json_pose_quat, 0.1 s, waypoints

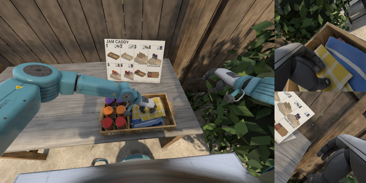R 429 -386 1022, 34 1 -94, 94 1 34, 50, tips 15 14 124, 21 79 125, 4 79 125. L 386 -88 848, 0 -6 -100, -1 100 -6, 26, tips 15 -26 124, 21 -68 125, 4 -68 125. Base. Camera 129 -6 1394, 60 -5 -80, -8 -100 0
{"right": {"position": [0.429, -0.386, 1.022], "rotation": [0.121, 0.694, 0.699, 0.124], "gripper": 0.050, "thumb": [0.015, 0.014, 0.124], "index": [0.021, 0.079, 0.125], "middle": [0.004, 0.079, 0.125]}, "left": {"position": [0.386, -0.088, 0.848], "rotation": [0.002, 0.004, -1.000, 0.028], "gripper": 0.026, "thumb": [0.015, -0.026, 0.124], "index": [0.021, -0.068, 0.125], "middle": [0.004, -0.068, 0.125]}, "base": [0.000, 0.000, 0.000]}

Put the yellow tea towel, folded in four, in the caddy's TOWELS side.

{"right": {"position": [0.429, -0.386, 1.023], "middle": [0.004, 0.080, 0.125]}, "left": {"position": [0.386, -0.088, 0.838], "rotation": [0.002, 0.004, -0.999, 0.034], "index": [0.021, -0.067, 0.125], "middle": [0.005, -0.068, 0.125]}, "base": [0.000, 0.000, 0.001]}
